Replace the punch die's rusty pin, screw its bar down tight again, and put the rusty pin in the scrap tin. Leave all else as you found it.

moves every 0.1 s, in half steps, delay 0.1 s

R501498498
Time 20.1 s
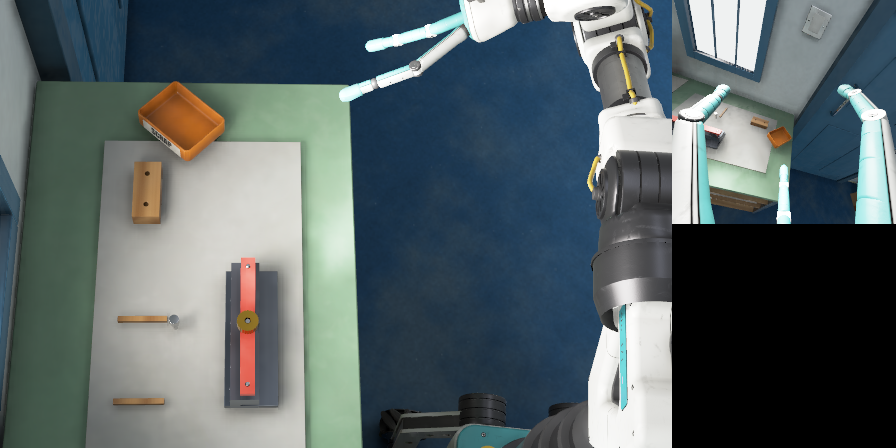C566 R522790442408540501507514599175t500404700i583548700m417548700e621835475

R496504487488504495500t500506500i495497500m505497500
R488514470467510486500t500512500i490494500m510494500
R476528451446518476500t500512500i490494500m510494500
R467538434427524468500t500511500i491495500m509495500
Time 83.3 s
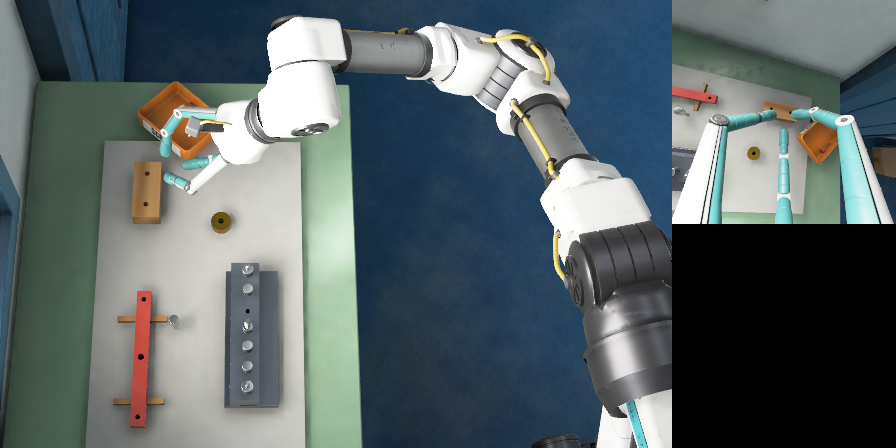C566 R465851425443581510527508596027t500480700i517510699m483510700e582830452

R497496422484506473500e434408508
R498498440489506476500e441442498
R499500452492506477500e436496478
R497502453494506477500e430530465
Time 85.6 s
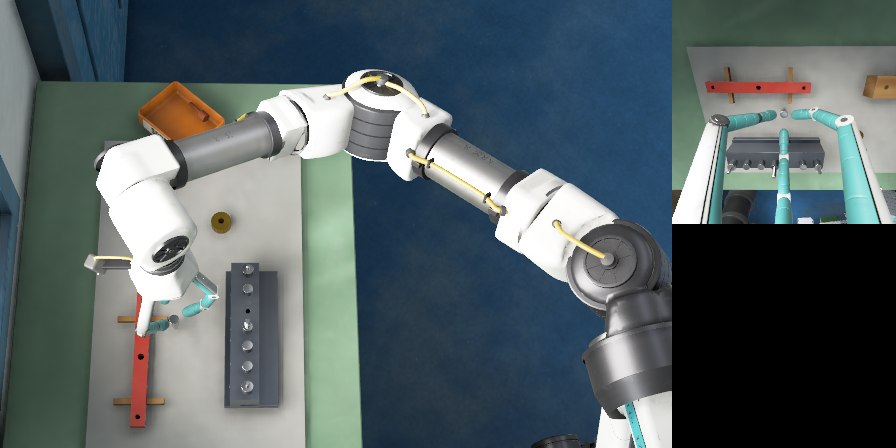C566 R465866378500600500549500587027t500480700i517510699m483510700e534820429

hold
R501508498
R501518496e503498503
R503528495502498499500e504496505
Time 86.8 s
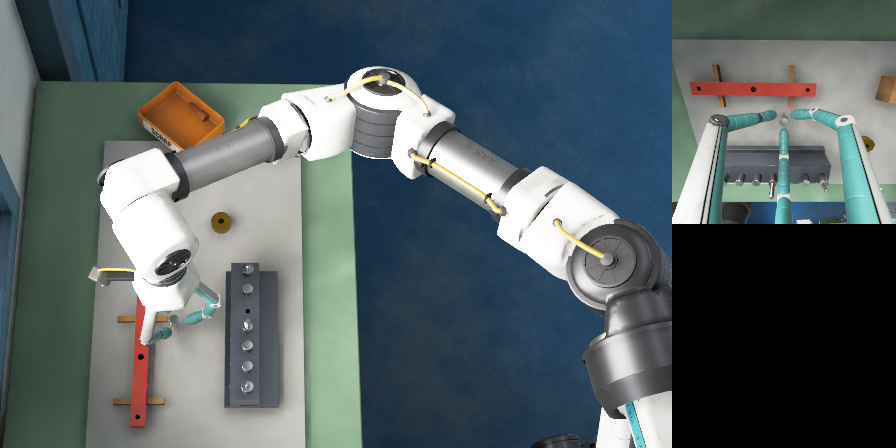C566 R466874378500600500548500587027t500480700i517510699m483510700e535820431

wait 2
Rt500506500i496498500m505498500
hold
Rt500506500i496498500m504497500
Rt500506500i496498500m504497500
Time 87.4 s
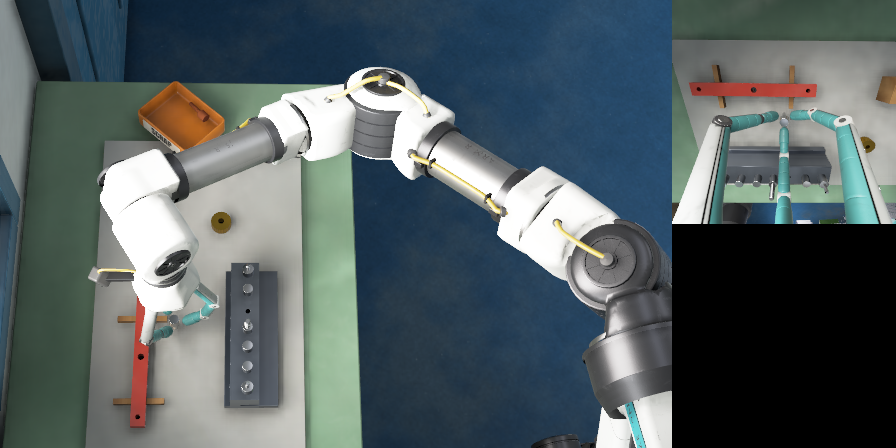C566 R466875378500600500548500587021t500484700i515509699m485509700e535820430

Rt500505500i496498500m504497500
Ri496498500m505498500
Rt500503499i497498499m504498499
Rt500509497i491494496m510494496
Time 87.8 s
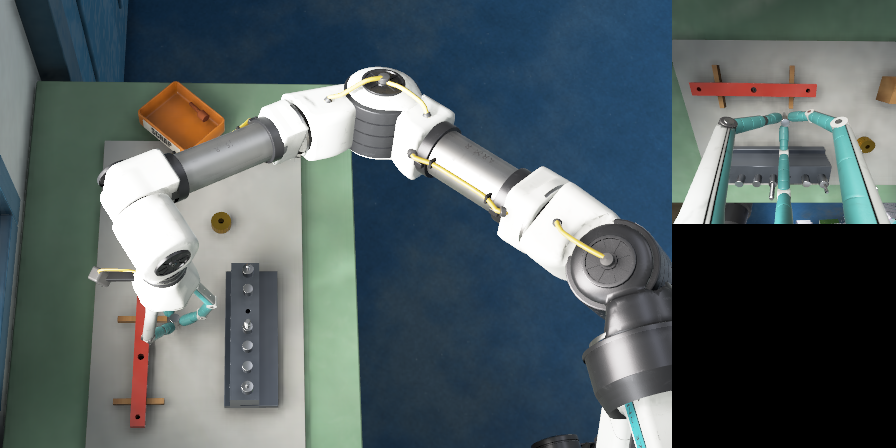C566 R466875378500600500548500587012t500490700i512507700m489506700e535820430

Rt500514494i484491493m516491492
Rt500514494i483490492m518490492
Rm517490492
Ri482490492
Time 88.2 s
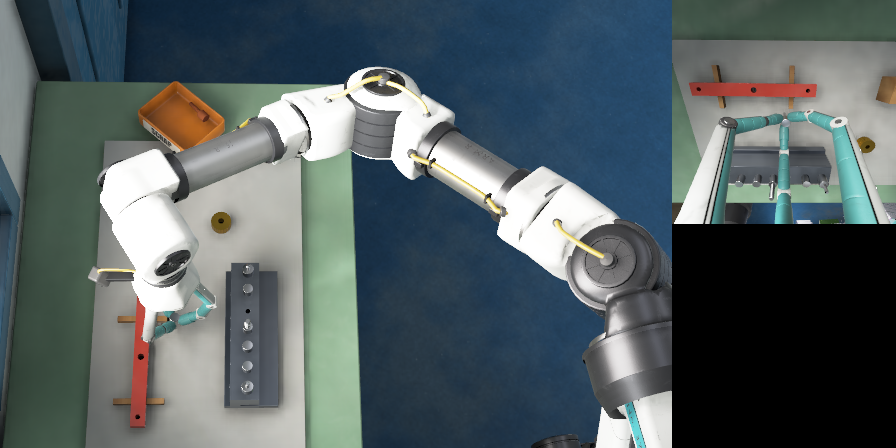C566 R466875378500600500548500587009t500492699i511506699m490506699e535820430

R504490499
R504478499
R502456499e495478504
R501434498e491458507
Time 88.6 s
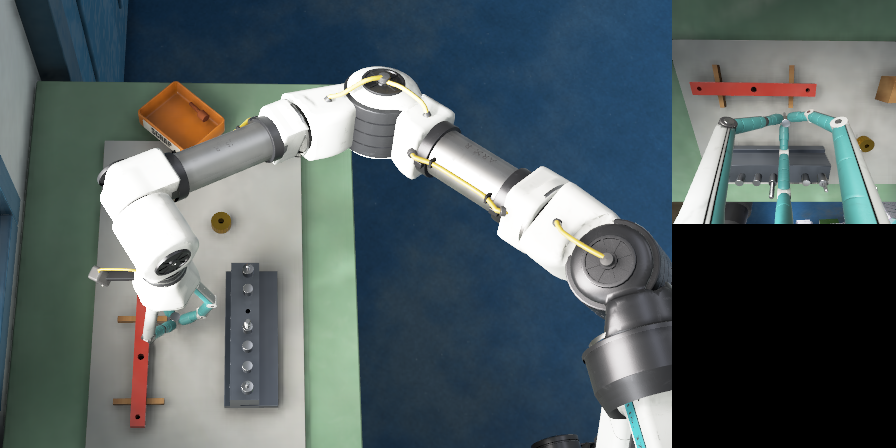C566 R466874378500600500548500587008t500492699i511506699m490506699e535820431

R514416498e496440516
R536404503e507430525
R566410507500502500500e528436540
R596426509e550452553
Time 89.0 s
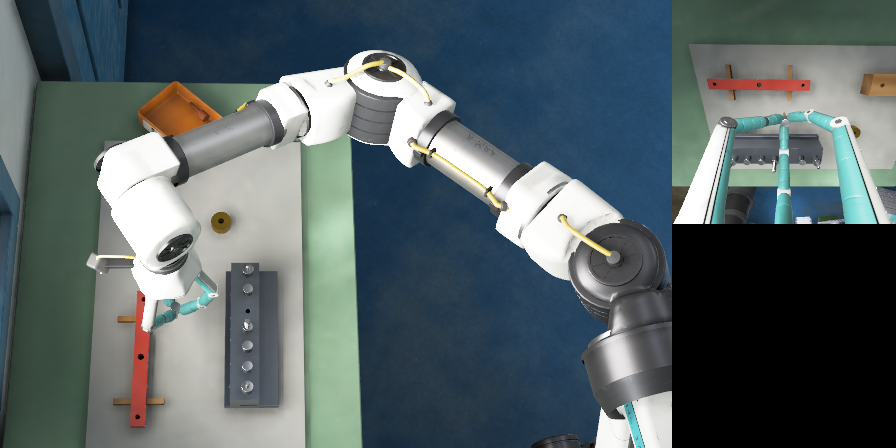C566 R466864378500600500548500587008t500492699i511506699m490506699e534811433

R612456508
R615484510
R593512507
R559532502t500511496i482491493m518490492
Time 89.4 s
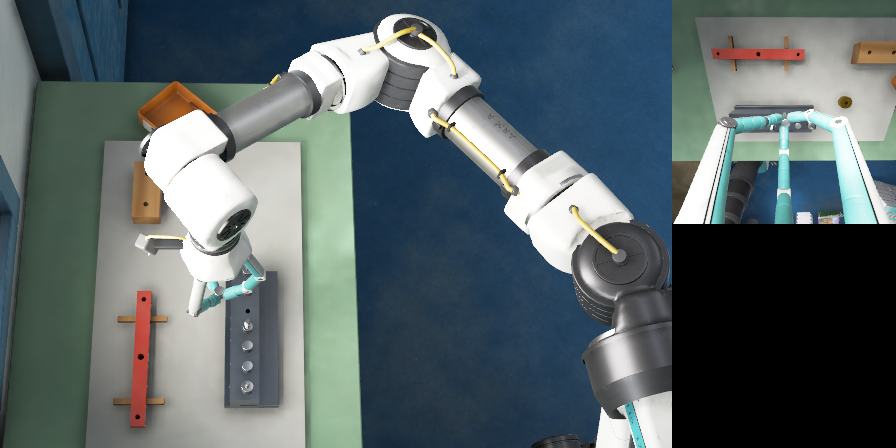C566 R484852380499600501549500587008t500492699i511506699m490506699e543804442

R529540500
R510538497
R504526499
hold
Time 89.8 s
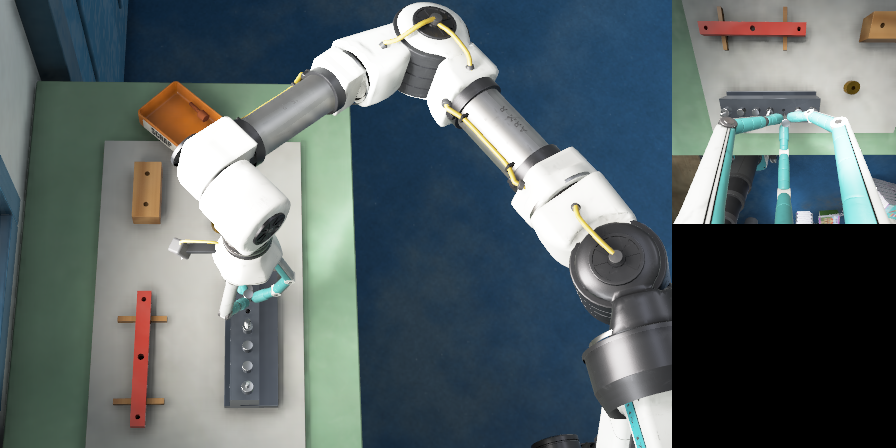C566 R491859380500600500549500587008t500492699i511506699m490506699e549805445

hold
hold
R501498498
hold
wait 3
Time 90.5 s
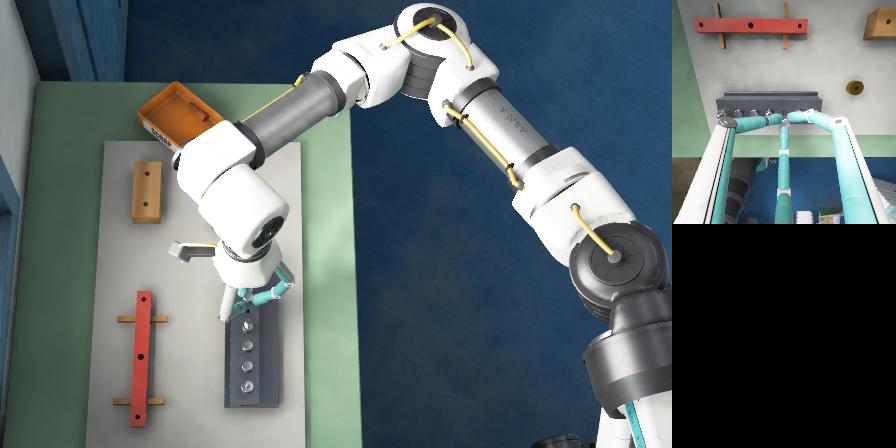C566 R491860381500600500549500587008t500492699i511506699m490506699e549806445

R501498498
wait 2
R501498496502500499500i481492492m518491492
R500496494506500498500
R499496490509500495500
R499496490511500495500
R500500492511500495500
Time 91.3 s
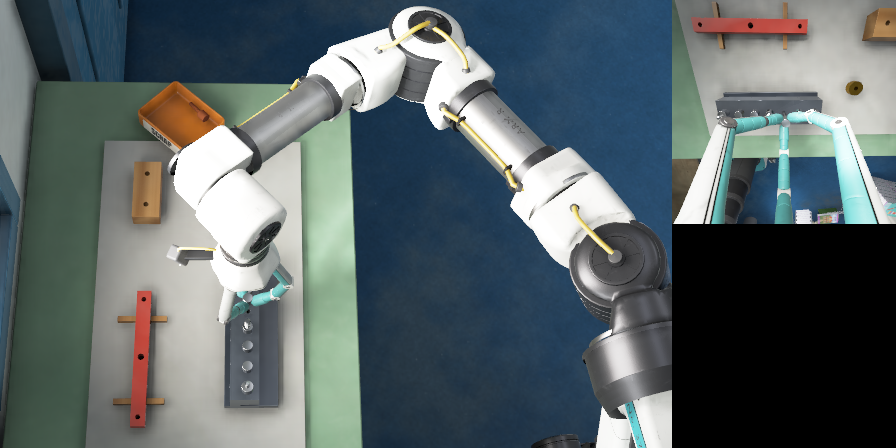C566 R491860380501600503549497587008t500492699i510507699m490506699e547806444

R500504494
R503508497
R503510497
R504512499
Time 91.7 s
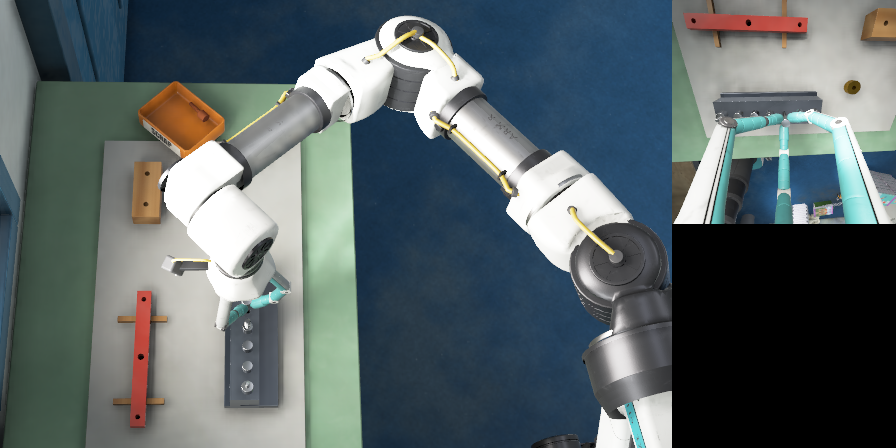C566 R491861379503600507549492587008t500492699i510507699m490506699e543807441

R501512498
R501512498
R501510498
R501510498
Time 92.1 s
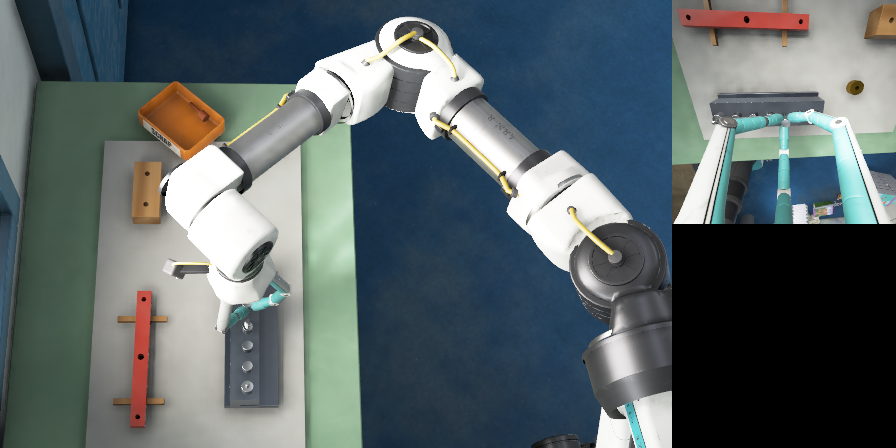C566 R491864379504600507549492587008t500492699i510507699m490506699e544808441

R502510499t500510497i482491493m519492492
R502512499
R504512499
R503512497
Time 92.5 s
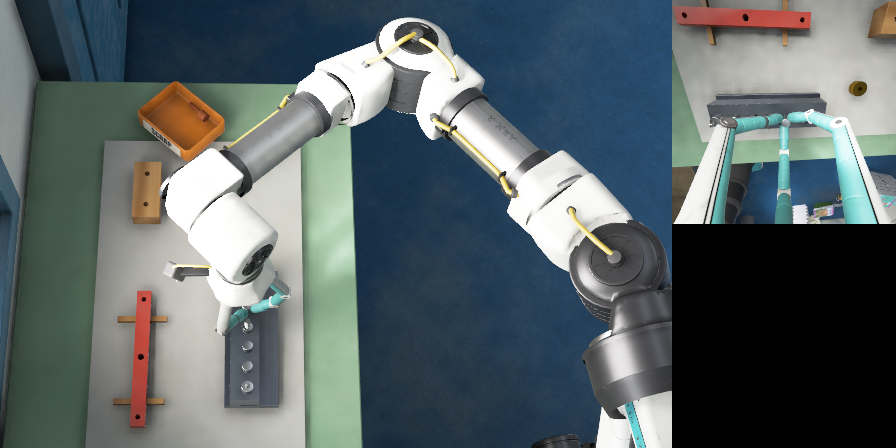C566 R491866379504600507549492587009t500492699i510507699m490506699e544808441

R501510498
R501510498
R501510498
R501510498
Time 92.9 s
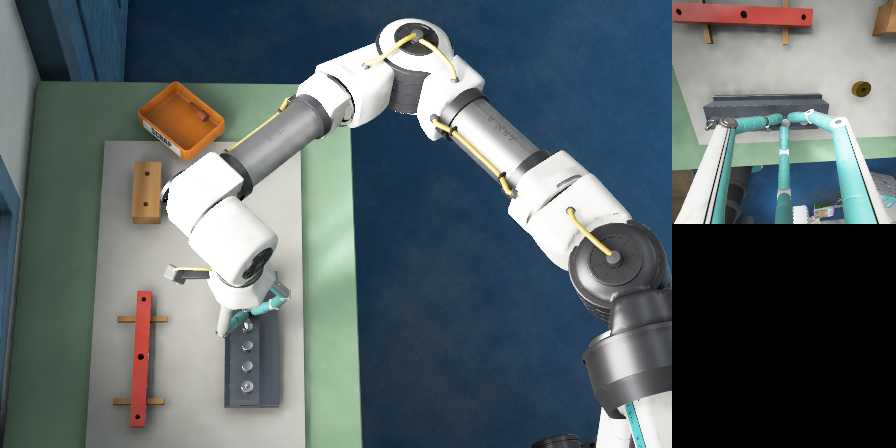C566 R491868379503600507549492587008t500492699i510507699m490506699e544809442

hold
hold
R501498498
hold
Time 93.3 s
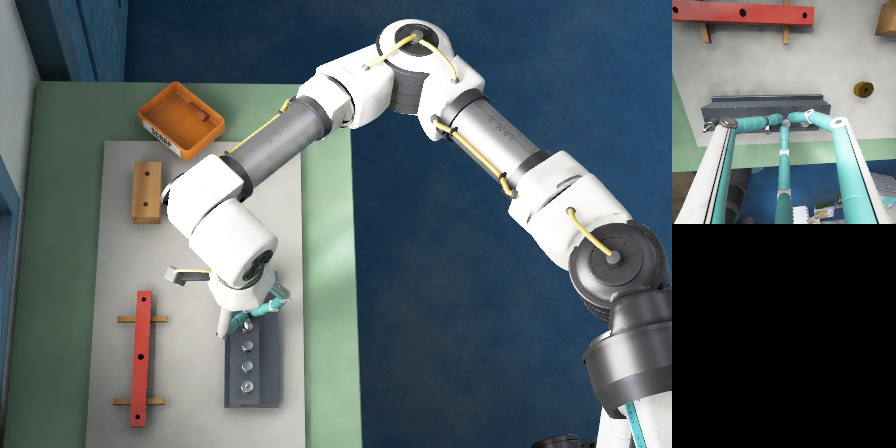C566 R491870379503600507549492587008t500492699i510507699m490506699e544809442

hold
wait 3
Rt500506498i487493495m514493495
R504498499500498500500t500502500i496498499m504498499
Rt500499500i501500500m499500500
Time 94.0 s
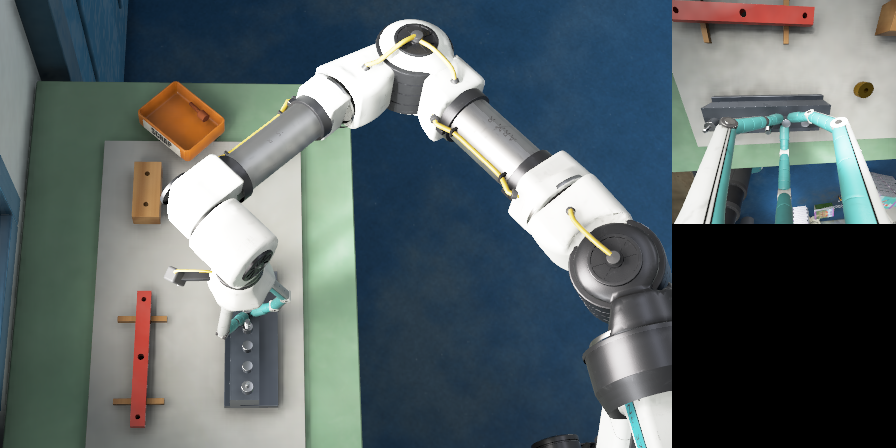C566 R491870379503600507549492587008t500492699i510507699m490506699e544809442

R501496498500500500500t500499500i501501500m499501500
R501484498t500498500i501501500m499501500
R501466498500502500500t500498500i502501500m498501500
R501448498t500493500i504502500m496502500
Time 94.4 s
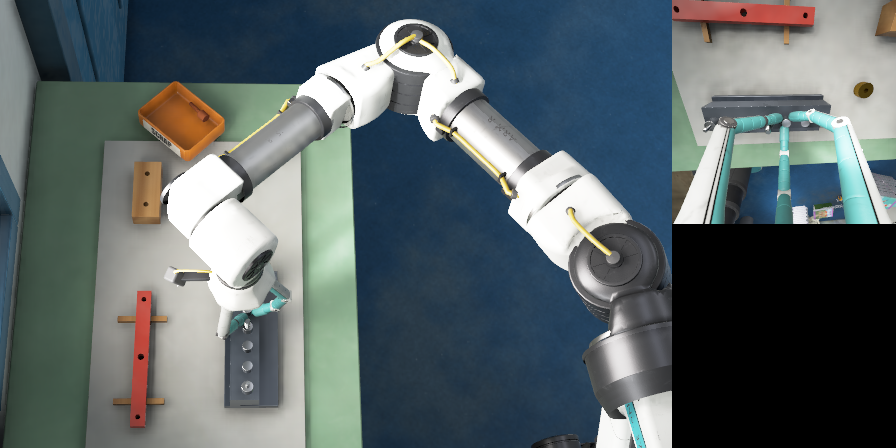C566 R491869379504600507549492587013t500491699i513508700m488507700e544809442

R495438495498506501500t500493500
R469442486499524502500i502500500
R441454475499544504500t500498500i500499500m499500500e456482469
R416472465499562504500i499499500e445484457
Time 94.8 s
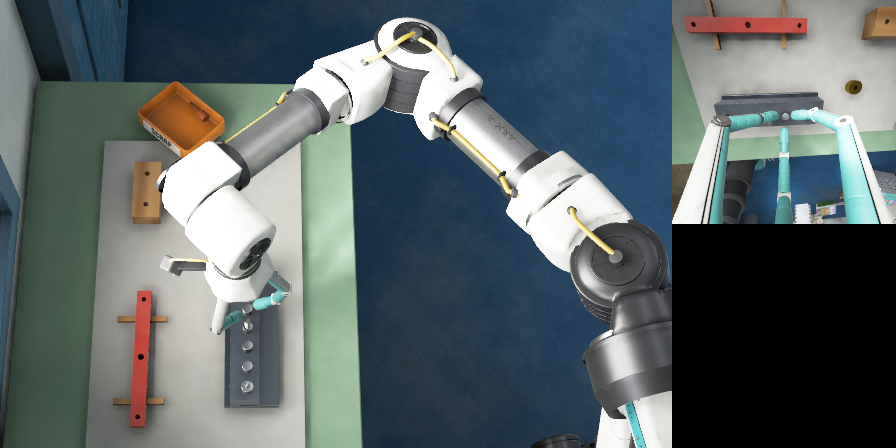C566 R490862379503600507551493586023t500483699i516510700m485509700e542807440

R400486459498572507500e441474452
R398504460498578507500e441488446
R400518461498580509500e448502446
R411540464496582507500e458516452
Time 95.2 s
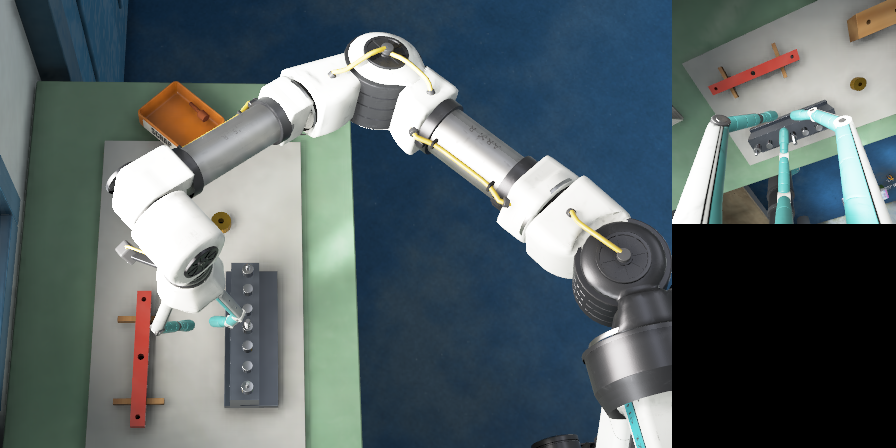C566 R473858373503600504581495558023t500482699i515509700m484509700e532804432

R421556468496580507500
R437562476495570505500
R453556482497554505500
R474536489499534504500
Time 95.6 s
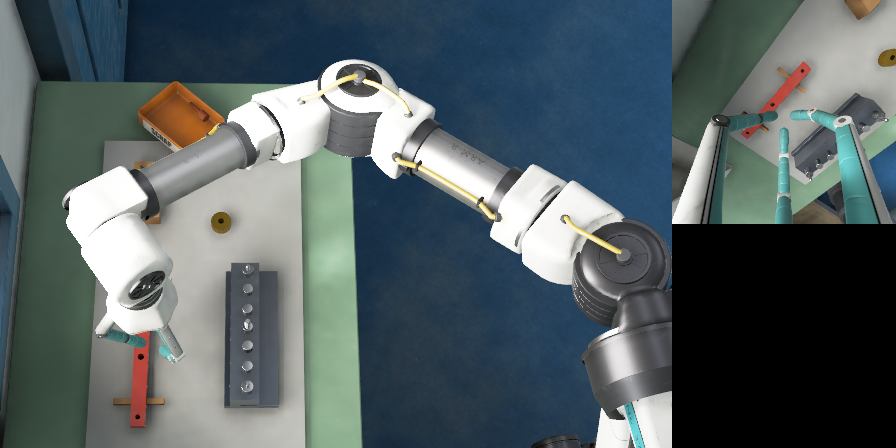C566 R459866367501600501599498516023t500482699i515509700m484509700e525807423

hold
hold
hold
hold
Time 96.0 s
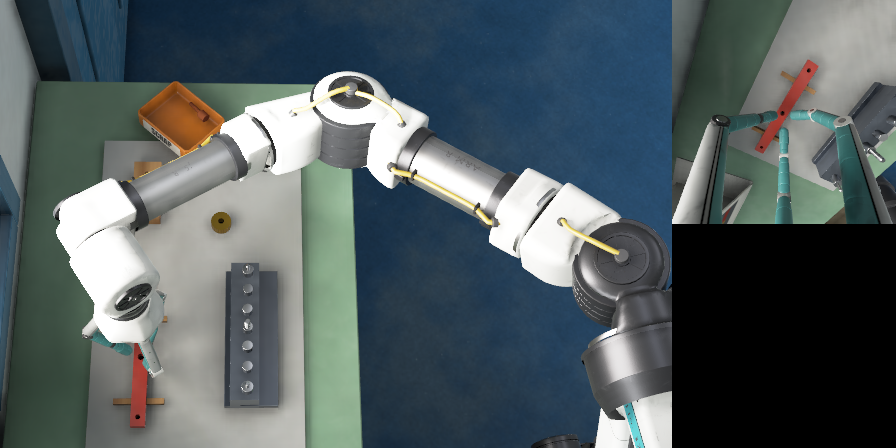C566 R455871366500600500600500501023t500482699i515509700m484509700e524809422

Rt500497500i502501500m498501500
Rt500492500i507504500m493504500
Rt500490500i509505500m492505500
hold
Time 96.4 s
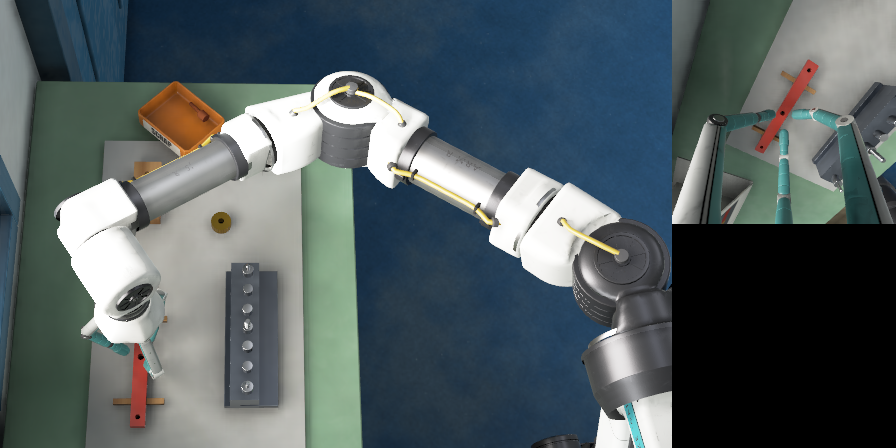C566 R455871366500600500600500501033t500477700i520511700m480512700e524809422

hold
hold
R501498498
R503506497
R504518499
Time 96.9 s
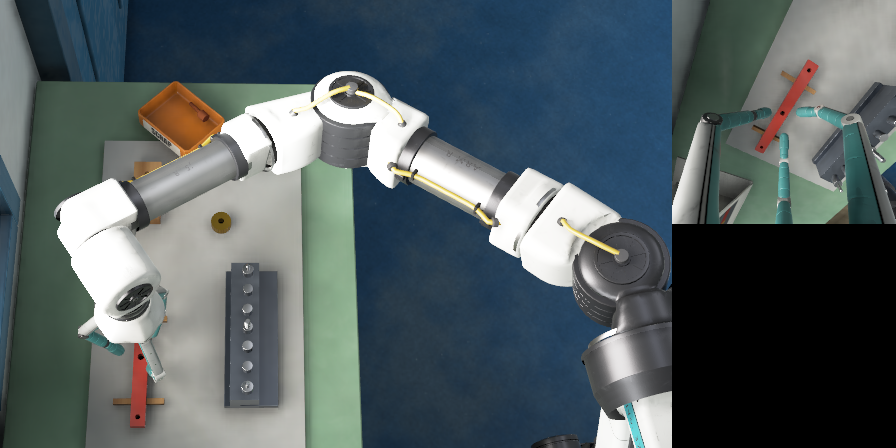C566 R455871366500600500600500501044t500472700i525514700m476514700e524809422

R506532498
R506538500
R506536498
R504528499
